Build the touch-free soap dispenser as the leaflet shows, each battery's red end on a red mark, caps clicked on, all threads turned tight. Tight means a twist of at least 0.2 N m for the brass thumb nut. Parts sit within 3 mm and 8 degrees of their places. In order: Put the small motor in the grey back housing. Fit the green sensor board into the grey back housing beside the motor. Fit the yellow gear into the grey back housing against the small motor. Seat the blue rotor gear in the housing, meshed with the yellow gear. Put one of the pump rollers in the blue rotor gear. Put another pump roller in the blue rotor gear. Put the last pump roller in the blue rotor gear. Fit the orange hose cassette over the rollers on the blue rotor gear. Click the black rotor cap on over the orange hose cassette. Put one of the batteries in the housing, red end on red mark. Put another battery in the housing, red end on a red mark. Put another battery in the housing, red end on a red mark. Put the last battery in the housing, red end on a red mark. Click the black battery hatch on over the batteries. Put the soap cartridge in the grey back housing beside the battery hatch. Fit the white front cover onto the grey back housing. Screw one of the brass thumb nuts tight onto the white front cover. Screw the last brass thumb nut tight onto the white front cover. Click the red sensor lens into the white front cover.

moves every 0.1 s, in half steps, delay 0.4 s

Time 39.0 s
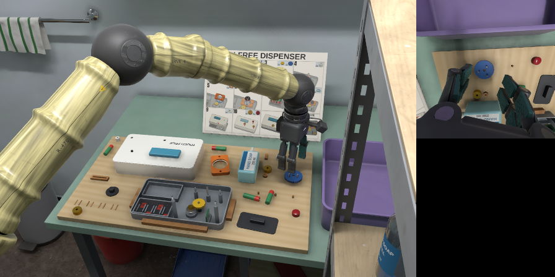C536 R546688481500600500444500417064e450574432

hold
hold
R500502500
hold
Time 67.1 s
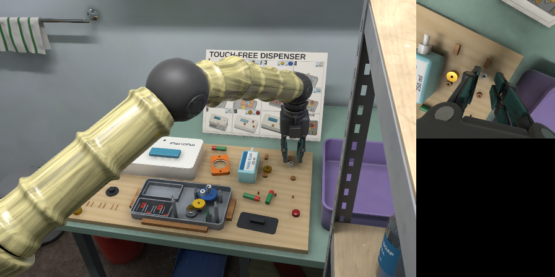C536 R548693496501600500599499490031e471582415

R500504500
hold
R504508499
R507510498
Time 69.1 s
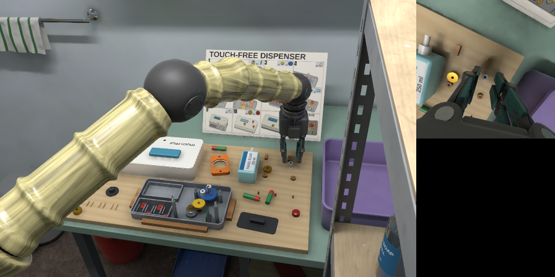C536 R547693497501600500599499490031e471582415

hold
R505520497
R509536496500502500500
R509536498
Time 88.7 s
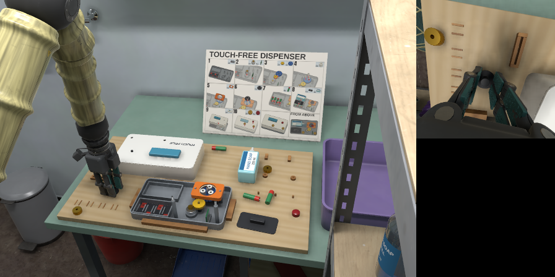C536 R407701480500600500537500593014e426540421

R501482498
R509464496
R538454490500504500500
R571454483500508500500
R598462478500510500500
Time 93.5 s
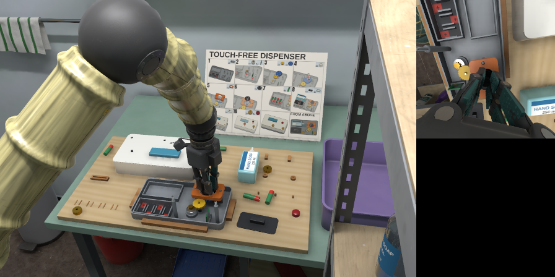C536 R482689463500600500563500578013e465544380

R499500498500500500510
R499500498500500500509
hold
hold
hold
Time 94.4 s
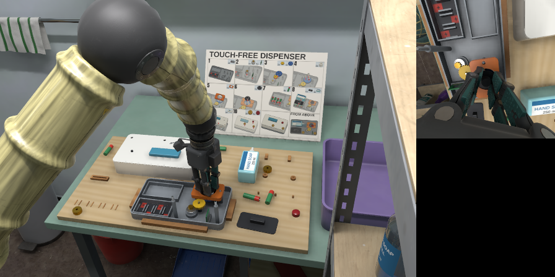C536 R482689463500600500563499578022e465544380

R482446513498506499505
R452462538498514499500e468478524
R422482561500522500508e454480558
R406500573500528500500e439482582
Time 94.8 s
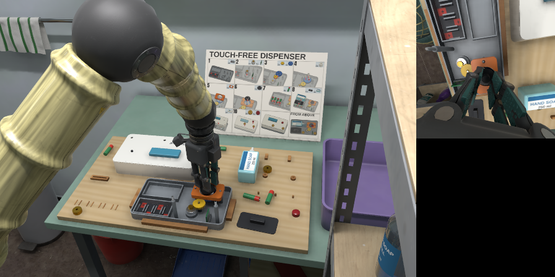C536 R481682463500600500563499578022e463541377

R401506576500534500500
R401510576500538500500
R401510576500542500500
R401512578502544501500
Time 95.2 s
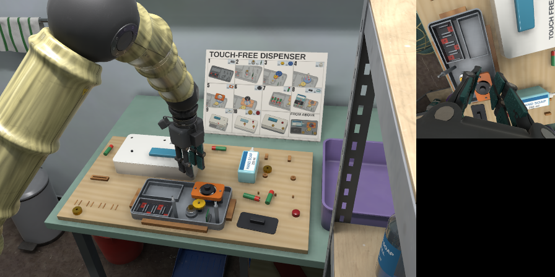C536 R467677475501600500574499567030e452536388

R401512578502544501500
R403510576501546502500
R403510576501546502500
R403512576502544501500
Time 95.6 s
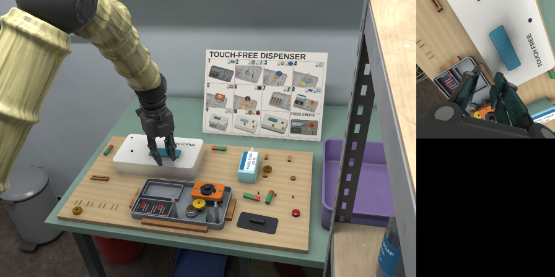C536 R445679492501600499591499540030e433534409

R401512578502542501500
R401512578502540501500
R406514575502536501500
R414518569500530500500
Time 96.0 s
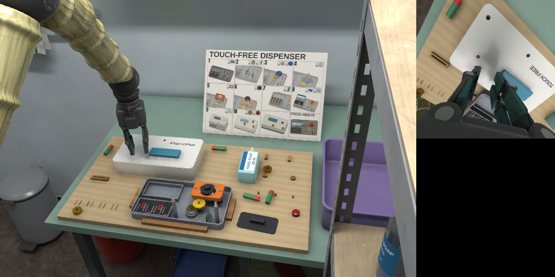C536 R423682509501600499600499507030e413537426

R425522559500524500500
R446528543502516501500
R468532524502510501500
R487528511
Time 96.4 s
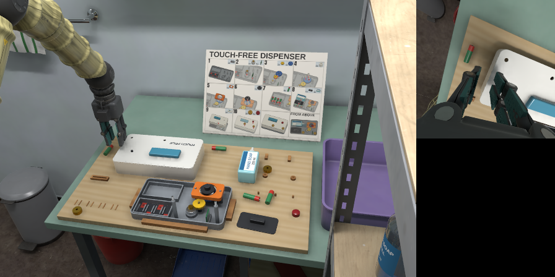C536 R403685525501600499598499480030e393544439

R497520503
R500510500502500501500
hold
R502500501
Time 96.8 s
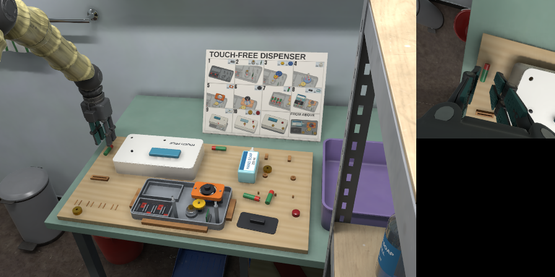C536 R394692531501600499596499471030e386550445

hold
R500500500
hold
hold
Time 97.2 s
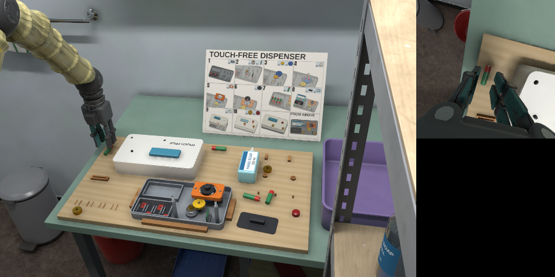C536 R394693532500600500596500471030e386551446

R500510500500502500500
R500522500
R500528500
R500526500
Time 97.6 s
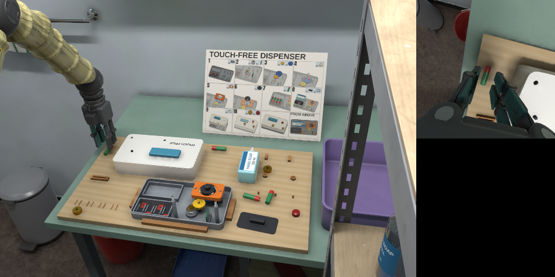C536 R394693532500600500596500471030e386551446

R500520500
R500512500
R500506500
hold
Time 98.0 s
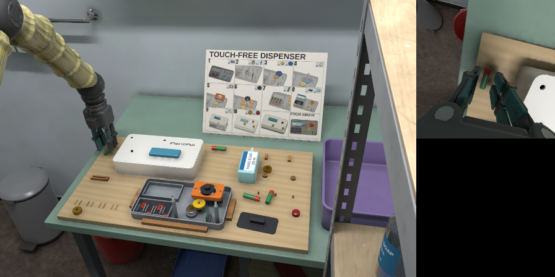C536 R394699532500600500596500470030e386554448

hold
R500500500501502498476
hold
R498500499500500500500
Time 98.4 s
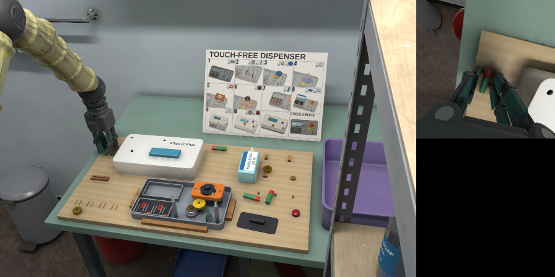C536 R394701532500600500596500471030e386555449

hold
hold
hold
hold
hold
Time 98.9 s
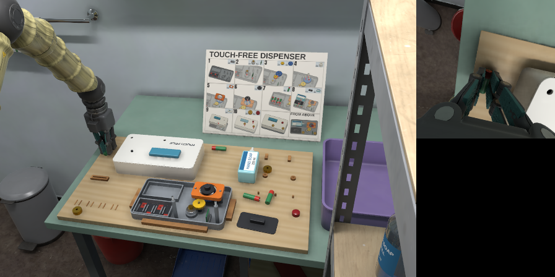C536 R394701532501600500595499470014e386555449

R500482500
R501462496
R510442478501498502500
R522434454502498507500
R539446428504498509500
R551468409501498511500e585446429
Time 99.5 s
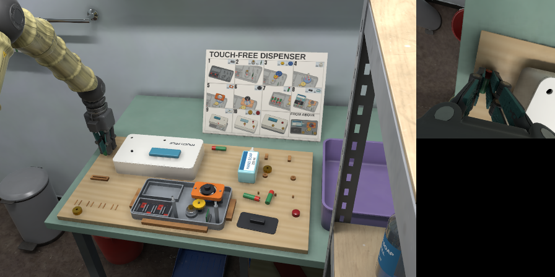C536 R395698532501600500595499470014e386553447

R554486399501498513500e598458428
R555494397502498513500
R555498397502498513500
R557500396502496513500
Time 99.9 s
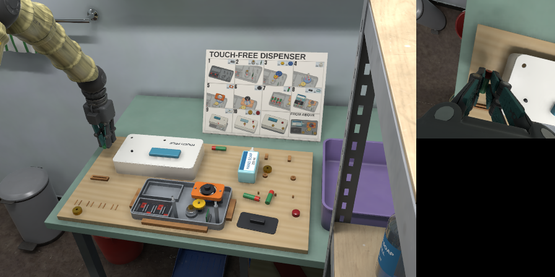C536 R401686519496600503596505471014e399540433

R557500396502496515500
R556500398502496515500
R556500398501496513500
R554502399501498511500
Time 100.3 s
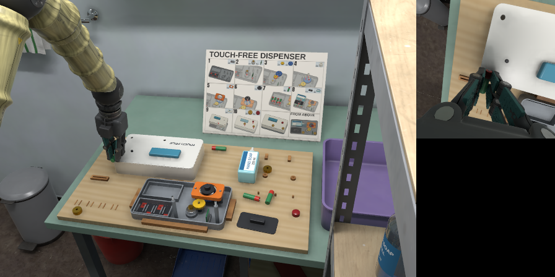C536 R413685497486599505595515473014e421533416

R549508410500498508500
R541514422500498506500
R529522448
R517526470
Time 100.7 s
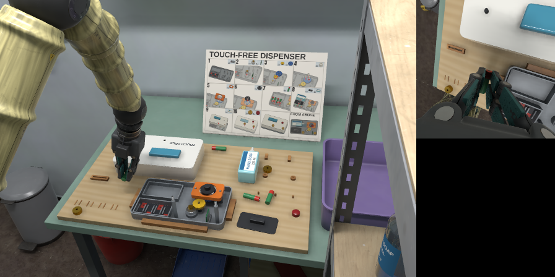C536 R426685474475597507594526476014e443533395

R508524486498500499500
R501516496
R500508500
R500504500
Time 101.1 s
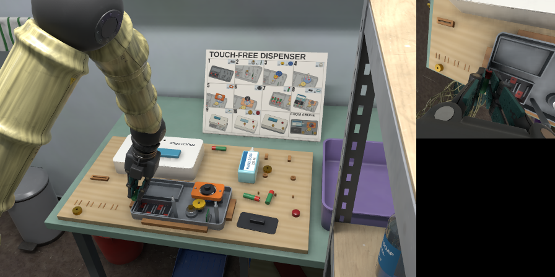C536 R434689459471595508593530478014e452535386

hold
hold
hold
R499506502
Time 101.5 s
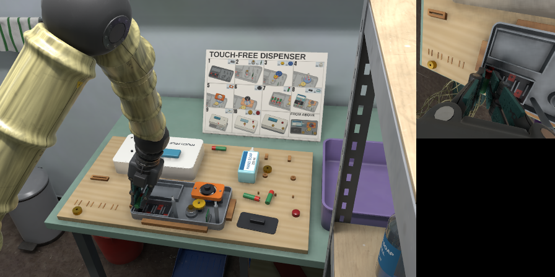C536 R435693458471595507593530477014e453537387

R499512502502500501500
R499512502
R500510500
R498510499
R498514499
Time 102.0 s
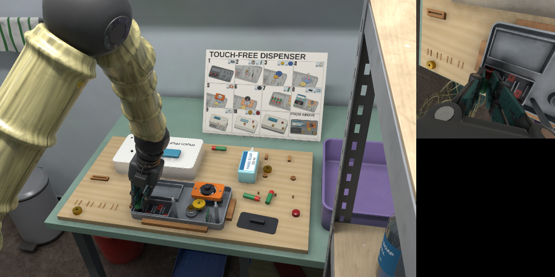C536 R435694458471595507593530477014e454538388

R498512499
R500508500
hold
hold
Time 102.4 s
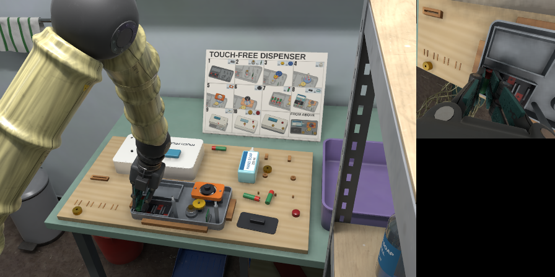C536 R435697458470595508593531478014e455540390

R498500499500500500510
R498500499500500500504
hold
hold
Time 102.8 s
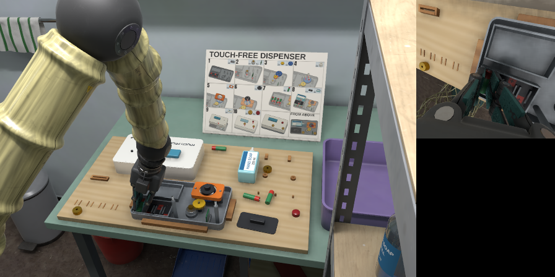C536 R435698458470595508593531478014e456540390

hold
hold
R500482500500502500500
R503464503501506498507
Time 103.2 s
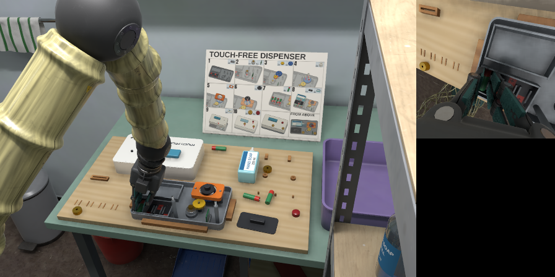C536 R435698458470595508593531478018e456540390

R517446521499516496500
R533440543497528495508
R555454568496542493500
R571476585495552490500
R576492591493558490500
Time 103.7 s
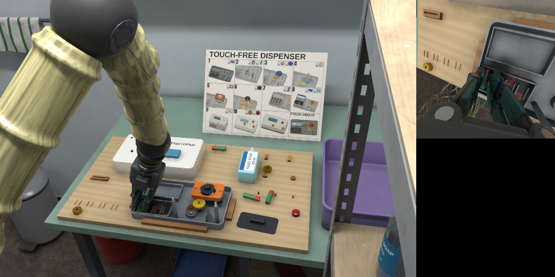C536 R436693459472595509592530474025e452535388

R575498592493564490500
R578498591490570491500
R578500591488572490500
R578502591488570492500e434548608
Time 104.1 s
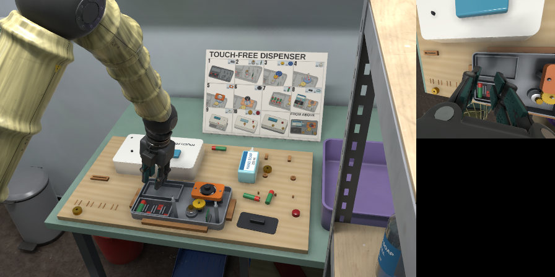C536 R449684475481597514579523444030e439532399

R578502591489566495500
R578502591488562497500
R576506589488558497500
R566514581490548497500
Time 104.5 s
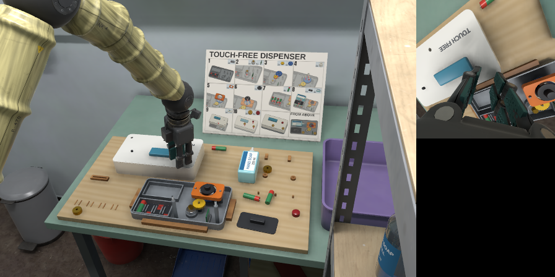C536 R466684495495599511541512409030e424540422

R556520566494536498500
R540528543498524499500
R523534521500516500500
R509530507
